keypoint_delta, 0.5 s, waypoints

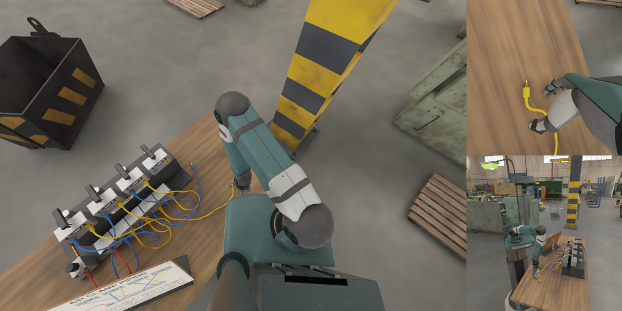R 13 949 281, -59 80 13, 78 60 -18, 65, tips 15 12 124, 22 91 125, 4 93 126. Base. Head 3 63. Camera 1811, 0 89 45, 100 0 0

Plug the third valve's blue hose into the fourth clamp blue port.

R504441498507505500490494504t500500500i499491500m500488500 B500500500
